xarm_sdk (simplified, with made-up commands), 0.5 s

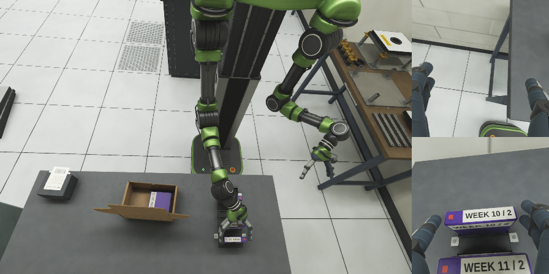R 743 -66 971, 78 0 -63, -1 -100 0, 113, tips 0 -66 145, 12 65 147, -12 64 146. L 487 342 1065, 67 3 -74, 5 -100 1, 126, tips 0 75 145, 12 -74 147, -12 -74 147. Base. Camera 795 -292 1930, -50 10 -86, 2 99 10
right.set_servo_cartesian([742.9, -65.5, 971.3, -179.7, -50.9, -0.7])
right.set_gripper_position(763)
right.move_thumb(0.0, -65.9, 145.1)
right.move_index(11.5, 64.7, 146.7)
right.move_middle(-11.5, 64.1, 146.2)
left.set_servo_cartesian([486.8, 341.6, 1065.0, 179.5, -42.1, 3.5])
left.set_gripper_position(850)
left.move_thumb(0.0, 75.2, 145.4)
left.move_index(11.5, -74.1, 146.5)
left.move_middle(-11.5, -74.1, 146.5)
base.move(0.0, 0.0, 0.0)

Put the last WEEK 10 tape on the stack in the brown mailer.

right.set_servo_cartesian([743.9, -66.1, 959.0, -179.8, -50.9, -0.7])
right.set_gripper_position(752)
right.move_thumb(0.0, -63.4, 145.1)
right.move_index(11.5, 62.6, 146.8)
right.move_middle(-11.5, 61.8, 146.2)
left.set_servo_cartesian([486.7, 341.6, 1065.0, 179.6, -42.1, 3.4])
base.move(0.0, 0.1, 0.0)
